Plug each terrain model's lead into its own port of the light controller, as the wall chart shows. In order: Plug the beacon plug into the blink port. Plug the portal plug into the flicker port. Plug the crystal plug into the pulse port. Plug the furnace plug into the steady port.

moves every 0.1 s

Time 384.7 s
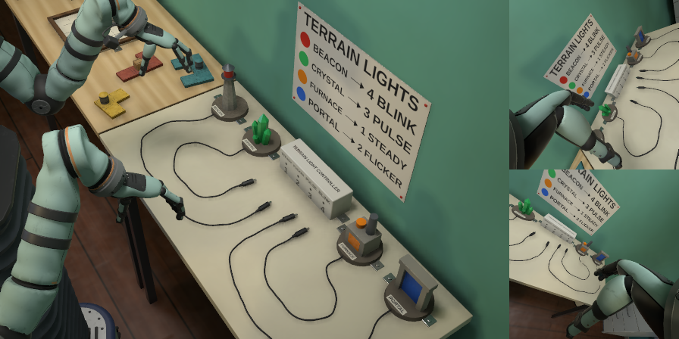C546 R456702420500600500599500517081t513490603i518589604m503590605e407703362 L453700518500600500401500483081t513510603i518411604m503410605e385713514

R499498500 L499499500
B504497500
B513488500
R501500500 B523478500
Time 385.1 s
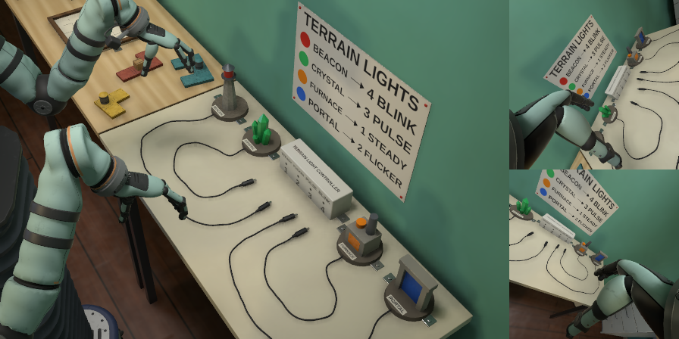C546 R457701419500600500599500517081t513490603i518589604m503590605e410702360 L454699518501600500401500483081t513510603i518411604m503410605e388713512

B532470500
L507500494 B538465500
B539464500
B534469500
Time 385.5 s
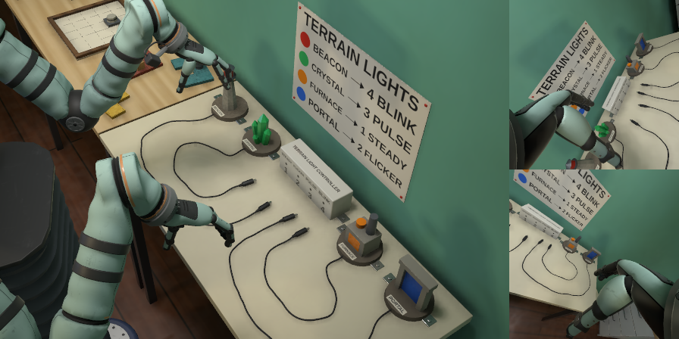C546 R480703404499600500599501517081t513490603i518589604m503590605e427703349 L477700503499600501401499483081t513510603i518411604m503410605e406713501

B525477501
B513488501
hold
hold
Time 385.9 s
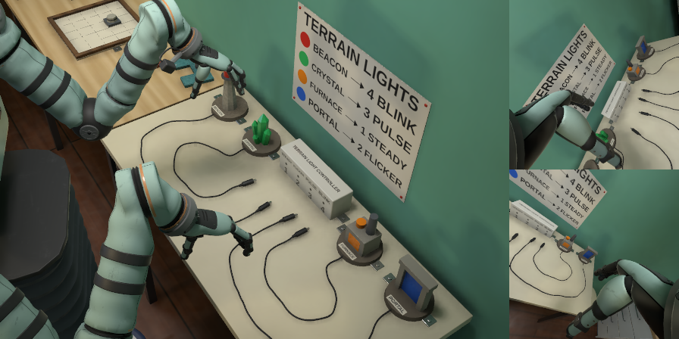C546 R484702402500600500599500517081t513490603i518589604m503590605e436702344 L481700500500600500401500483081t513510603i518411604m503410605e413714495

hold
hold
hold
hold
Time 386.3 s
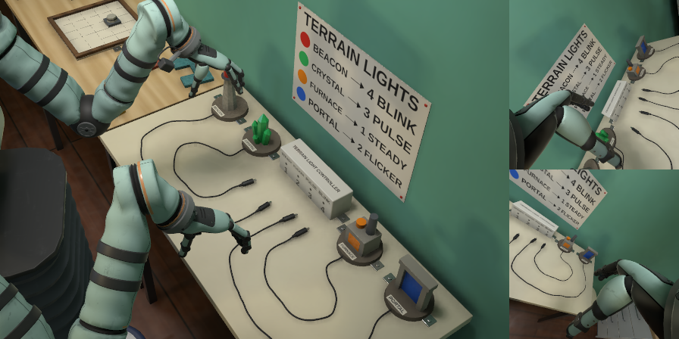C546 R484703402499600500599501517081t513490603i518589604m503590605e435703344 L481700500500600500401500483081t513510603i518411604m503410605e414713496

hold
hold
hold
hold
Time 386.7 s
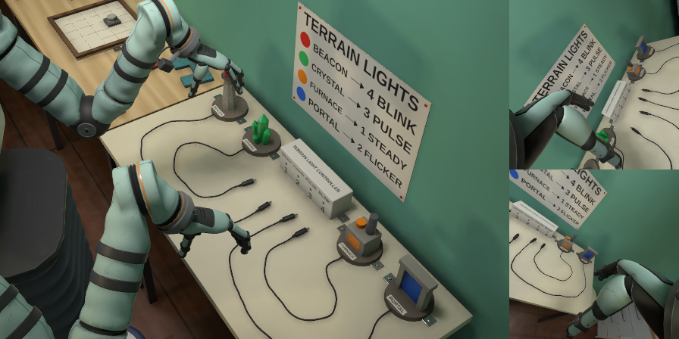C546 R484702402500600500599500517081t513490603i518589604m503590605e435703344 L481700500500600500401500483081t513510603i518411604m503410605e413713496

R500501501e502497496 L500501500
R501506500e506492487 L501506500e500506512
R500511500e508492481 L500512500e501513519
R499517500e509496481 L499517501e502519518
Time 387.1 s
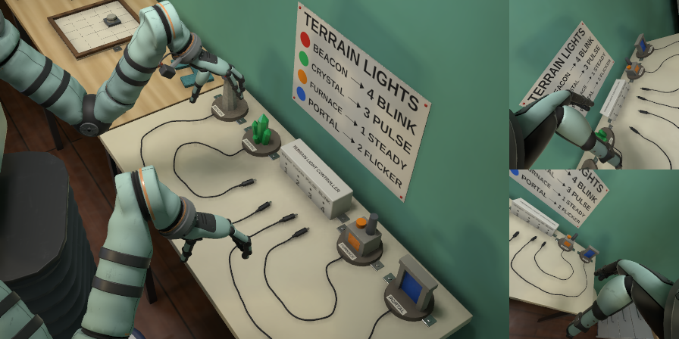C546 R484707402500600500599501517081t513490603i518589604m503590605e437700339 L481704500500600501402500483081t513510603i518411604m503410605e413716500

R499521500e508501483 L498521501e501522518
R499525501e506504485 L498526501e499523522
R499522501e507505488 L499523501e501522517
R499520500e507507491 L499521501e503521512
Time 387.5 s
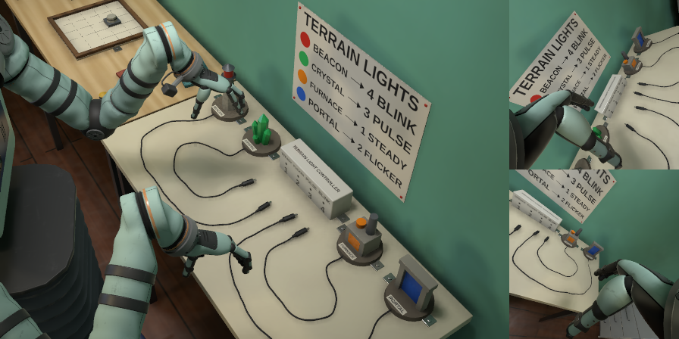C546 R484718402500600500599500517081t513490603i518589604m503590605e440702333 L481715501500600501401500483081t513510603i518411604m503410605e413726508

R499519500500500501500e507508492 L499520500e504521510
R499519500e507509493 L499519500500500501500e505520509
R499519500e506509494 L499519501e505520509
R498519500e506509494 L499519500e504520509
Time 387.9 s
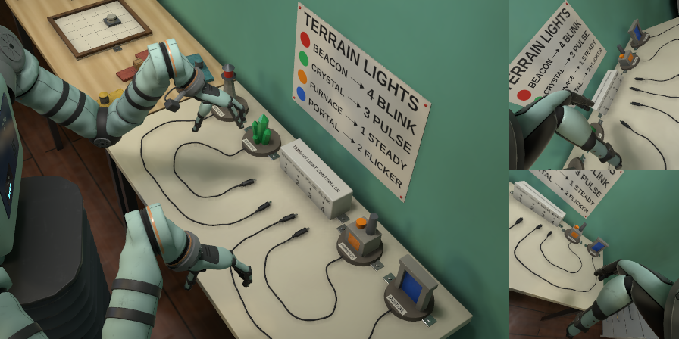C546 R484728402499600500599501517081t513490603i518589604m503590605e443706329 L481725500499600501401499483081t513510603i518411604m503410605e414736512

R498518501e507509494 L499519500e504520509
R499518501e507509495 L499518501e504520509
R499517501e507509495 L499517501e505520509
R499517500e507508495 L498517500e505520510
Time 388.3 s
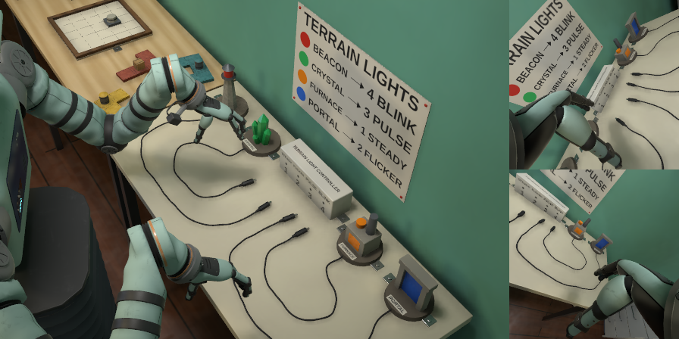C546 R484736402499600500599501517081t513490603i518589604m503590605e446709327 L481734501499600501402499483081t513510603i518411604m503410605e416745516

R499518500e508508495 L498517500e505519511
R499517500e508507496 L499517501e505518514
R498515501e509504496 L499516500e507514521
R498511500e510501496 L498511500e510506531
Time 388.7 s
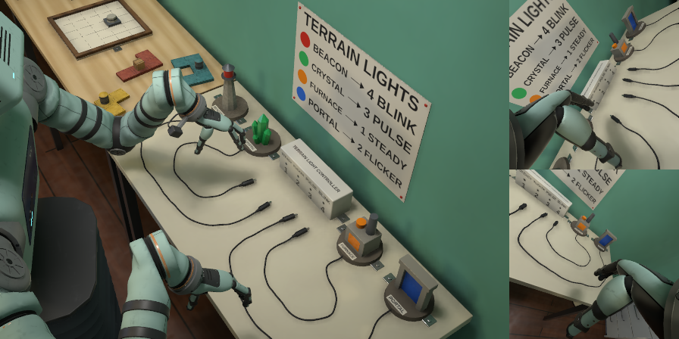C546 R484744402499600500599501517081t513490603i518589604m503590605e449712325 L481742500499600501402499483081t513510603i518411604m503410605e418752523

R498505500500500499500e507496496 L498504500499500499500e509497533
R499499501e503494498 Le504492522
Re501496499
L497498500
